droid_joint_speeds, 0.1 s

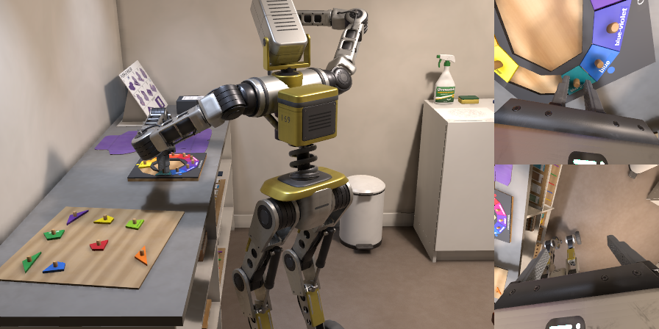R joints -30 133 49 103 -52 91 -138, 394 -249 355, 0 0 -100, 0 -100 0, 110. L joints 46 49 -52 96 -117 95 -44, 451 277 39, 0 0 -100, -99 -16 0, 28. Torso joints 414. Base. Camera -1405 1116 794, 78 -51 -35, -56 -83 -3

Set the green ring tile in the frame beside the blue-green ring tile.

[0.00, 0.00, 0.00, 0.01, 0.00, 0.00, 0.00, 0.00, 0.04, 0.02, 0.02, 0.05, 0.04, 0.06, 0.02, 0.75, 0.001, 0.000, 0.000, 0.00]
